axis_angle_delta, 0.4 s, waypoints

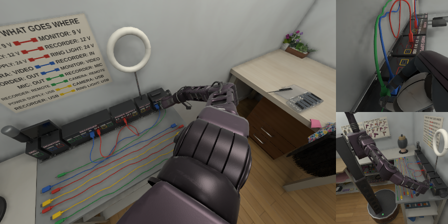R 389 -520 59, 58 -25 -78, 45 89 5, 1, tips 12 29 105, 13 48 106, 5 37 54, -9 36 48, -18 35 43. Base. Head -59 52. Camera 87 -68 697, 31 -53 -79, -86 -51 0

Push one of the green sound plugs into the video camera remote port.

position: 0.5 -0.4 0.0; rotation: -0.51 -0.78 -0.36 0.1; gripper: 0.0; thumb: 0.3 3.0 -1.4; index: 0.6 -2.9 -1.6; middle: 0.0 0.1 -0.1; ring: 0.0 0.1 -0.1; little: 0.0 0.0 0.0
base: 0.0 0.0 0.0
